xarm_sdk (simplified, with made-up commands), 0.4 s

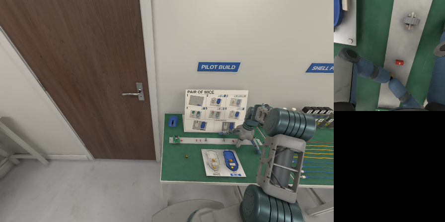R 454 -390 -1, 0 0 -100, 70 -72 0, 4, tips 0 -11 128, 120 0 141, 0 11 128, -121 0 141. Base. Camera 24 151 707, 76 -11 -64, -15 -99 0
arm.set_servo_cartesian([454.5, -389.6, -1.1, 179.9, -0.1, 44.2])
arm.set_gripper_position(19)
arm.move_thumb(0.0, -11.2, 127.6)
arm.move_index(120.4, 0.0, 141.5)
arm.move_middle(0.0, 11.4, 127.9)
arm.move_ring(-120.5, 0.0, 141.2)
base.move(0.0, 0.0, 0.0)

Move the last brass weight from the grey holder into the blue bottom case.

arm.set_servo_cartesian([451.8, -387.3, 21.6, 179.9, -0.1, 45.2])
arm.set_gripper_position(4)
arm.move_thumb(0.0, -10.0, 127.5)
arm.move_index(119.1, 0.0, 141.8)
arm.move_middle(0.0, 9.7, 126.4)
arm.move_ring(-116.5, 0.0, 144.2)
base.move(0.1, 0.0, 0.0)
